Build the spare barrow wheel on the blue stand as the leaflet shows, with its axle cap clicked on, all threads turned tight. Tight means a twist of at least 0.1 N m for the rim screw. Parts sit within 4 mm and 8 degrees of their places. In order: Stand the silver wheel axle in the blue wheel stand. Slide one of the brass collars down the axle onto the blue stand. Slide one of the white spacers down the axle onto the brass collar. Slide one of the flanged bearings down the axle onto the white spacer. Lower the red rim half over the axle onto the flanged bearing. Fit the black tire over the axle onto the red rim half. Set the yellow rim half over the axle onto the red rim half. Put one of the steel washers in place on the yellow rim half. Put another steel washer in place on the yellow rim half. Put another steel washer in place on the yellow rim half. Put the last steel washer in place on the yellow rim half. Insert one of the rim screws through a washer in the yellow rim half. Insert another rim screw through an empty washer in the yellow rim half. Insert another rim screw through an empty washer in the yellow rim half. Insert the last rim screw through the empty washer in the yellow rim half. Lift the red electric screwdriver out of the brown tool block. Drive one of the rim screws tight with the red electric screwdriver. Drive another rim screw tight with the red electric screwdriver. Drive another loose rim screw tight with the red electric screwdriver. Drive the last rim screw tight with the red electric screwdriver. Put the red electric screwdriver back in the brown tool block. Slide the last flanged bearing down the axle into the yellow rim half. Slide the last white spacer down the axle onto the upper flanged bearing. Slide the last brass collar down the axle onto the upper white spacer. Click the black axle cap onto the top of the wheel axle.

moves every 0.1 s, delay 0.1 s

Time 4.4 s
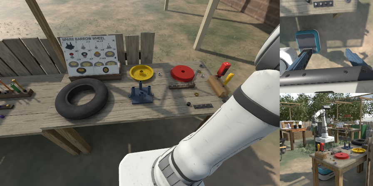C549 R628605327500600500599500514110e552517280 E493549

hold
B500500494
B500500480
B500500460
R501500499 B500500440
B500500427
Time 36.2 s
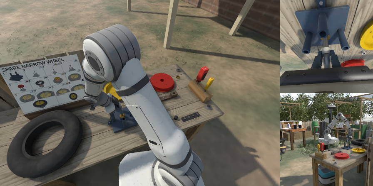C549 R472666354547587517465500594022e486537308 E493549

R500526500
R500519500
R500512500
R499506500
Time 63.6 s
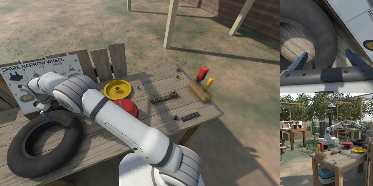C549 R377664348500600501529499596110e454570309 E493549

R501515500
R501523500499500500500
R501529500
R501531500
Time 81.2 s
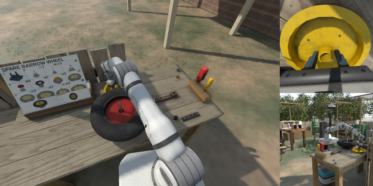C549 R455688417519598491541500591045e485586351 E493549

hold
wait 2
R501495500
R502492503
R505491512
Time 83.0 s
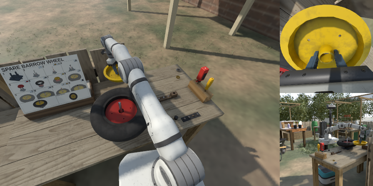C549 R460648430519598491541500591043e491582352 E493549

R505457466
R507469453
R507480446500501500500
R508490444
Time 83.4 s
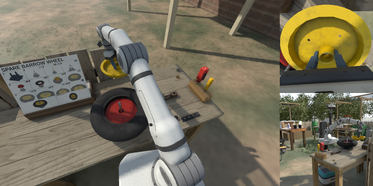C549 R462630418519598492542500591042e495559341 E493549

R508494443499501500500
R508497442499501500500
R508500442500501500500
R507503442500501500500
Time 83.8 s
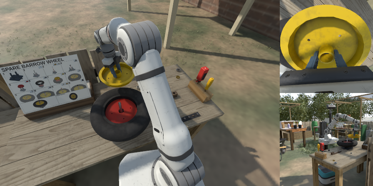C549 R466628393518598491543500590042e501538323 E493549

R507504443499502500500
R508506444
R508510447
R506515456
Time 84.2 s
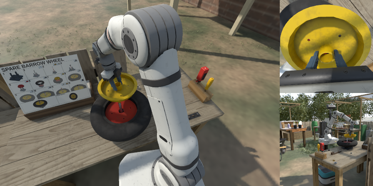C549 R469630368518598491545500589042e507527307 E493549

R504520469500501499500
R502524484
R500525494499500500500
R499525499
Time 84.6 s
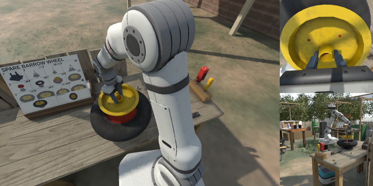C549 R471639354519598491546499589042e507524301 E493549

R500525501
R500520500
R500514500
R500507500
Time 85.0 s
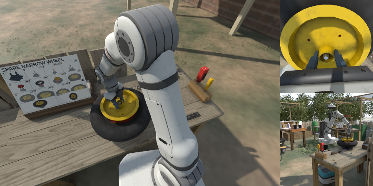C549 R471650353519598490546500589042e503528306 E493549

hold
hold
hold
hold
R500501499
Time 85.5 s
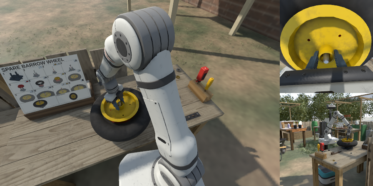C549 R471653353519598490546500589042e502529307 E493549

R500504499501500500500
R500508499
R500510500
R500512500
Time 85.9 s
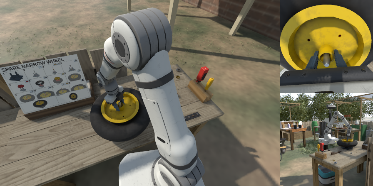C549 R471656353519598491546499589042e501529308 E493549

R500512500
R500509500
R500505500
R500502499
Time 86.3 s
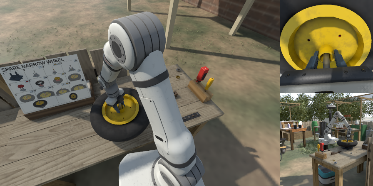C549 R471661353519598491546499589042e499532311 E493549

hold
hold
R500500500500500500513
hold
hold
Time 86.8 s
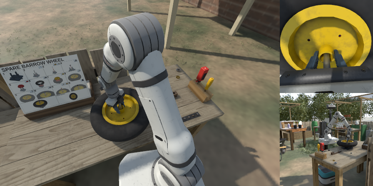C549 R471662353518598491546500589042e498532312 E493549

hold
hold
hold
R500498500
R500493500
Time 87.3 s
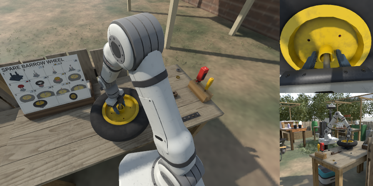C549 R471662353519598491546500589055e499532312 E493549

R500486500
R501477499
R501469499
R501463500
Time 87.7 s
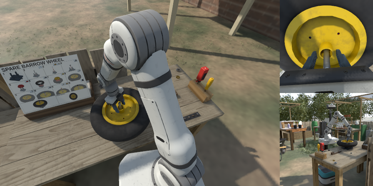C549 R471656353518598491546500589055e501530309 E493549

R504462500500502500468
R519468499501512501500
R536477499501522502500
R547489498501529502500
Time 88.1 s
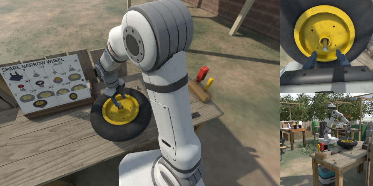C549 R475640353517598491552499585055e510524301 E493549

R550500499502532501500
R551507499502533501500
R552509499502533501500
R552511499503533501500
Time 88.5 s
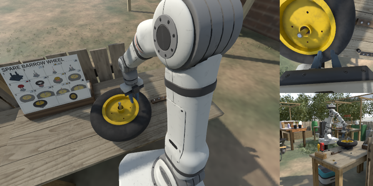C549 R496639353508599487585500552023e521520296 E493549

R552512499503532500500
R552513500503532500500
R552514501503533500500
R553515501503533499500
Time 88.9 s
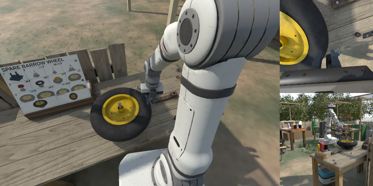C549 R519644353500599489600500505023e530519295 E493549

R553516500503533498500
R553518500503533498500
R554521501503533498500
R554524501503532498500
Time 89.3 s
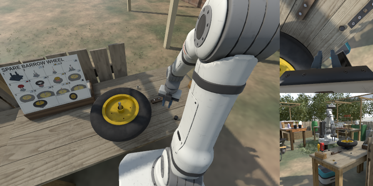C549 R542651353497600494590500456023e537520298 E493549

R553527501503532497500
R551533501502531497500
R547538501501528497500
R537541502501522497500
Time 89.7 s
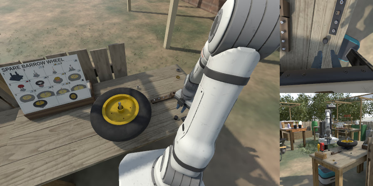C549 R565663353497600499558500419023e549525308 E493549

R526540501501515498500
R514532501501508498500
R506522501500504499500
R501510501
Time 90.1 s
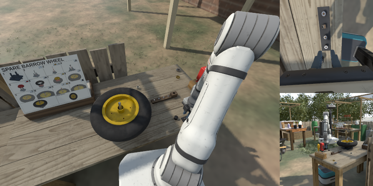C549 R577679353500600500536500407023e560534321 E493549

R501503500
hold
hold
R499508500501499500500
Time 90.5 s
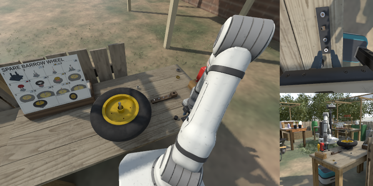C549 R577682354500600500535500406023e562536323 E493549

R498515501
R499516501
R500512500
R500507499
